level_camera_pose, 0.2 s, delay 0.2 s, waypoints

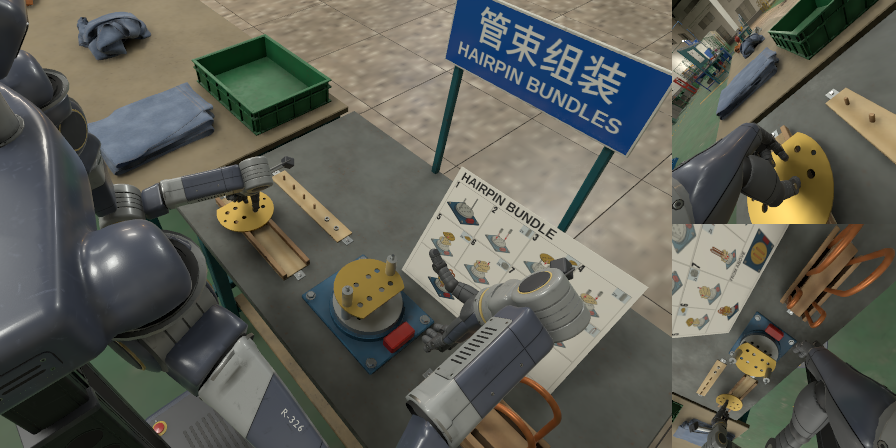R 159 639 409, -61 30 73, 14 95 -28, 96, tips 15 -36 106, 21 130 107, 4 131 108, -12 131 104, -30 124 85. L -233 905 857, 0 100 1, 60 1 -80, 17, tips 20 -25 124, 15 -69 125, 6 -44 74, -10 -40 66, -22 -39 59. Base. Camera 942, 0 76 66, 100 -1 0
R540660352439530573514595472096t500500500i500500500m500500500r500500500l500500500 L442726464500600501560501420017t500500500i500500500m500500500r500500500l500500500 B500500500

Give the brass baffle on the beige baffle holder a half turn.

R539660353439531573514595472096i500499500l500501499 L442727464500600501560501420041t500517501i498484501
